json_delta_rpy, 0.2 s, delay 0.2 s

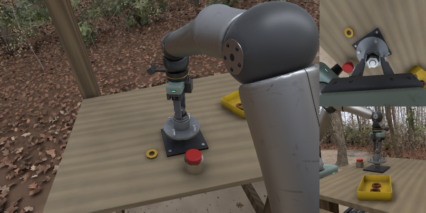R 569 96 138, 1 0 -100, 90 -44 1, 46. Base. Camera -8 187 539, 84 -3 -54, -12 -98 -13

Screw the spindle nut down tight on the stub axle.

{"arm": {"position": {"x": 0.0, "y": 0.1, "z": 0.1}, "rotation": {"roll": -0.1, "pitch": -0.1, "yaw": 22.9}}}
